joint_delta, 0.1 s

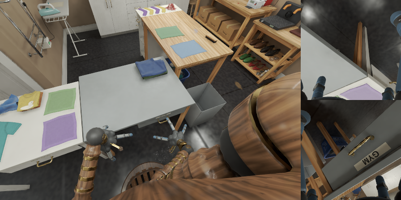R joints 83 -38 -11 98 54 -58 -104, 402 -313 725, 79 1 -61, 61 0 79, 195, tips 0 -110 179, 146 0 157, 0 109 179, -146 0 157. L joints -44 -21 20 132 2 -103 27, 405 153 916, 17 0 -98, -98 0 -17, 195, tips 0 109 179, 146 0 158, 0 -110 178, -143 0 160. Torso joints 534. Base. Head -20 56. Camera 99 -23 1767, 52 -19 -83, -34 -94 0

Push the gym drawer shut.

R496490511527478487519500t500500500i501500500m500500500r500500501 L500494495508500498505500t500501500i500500500m500500500r496500497 B500500500 E501500
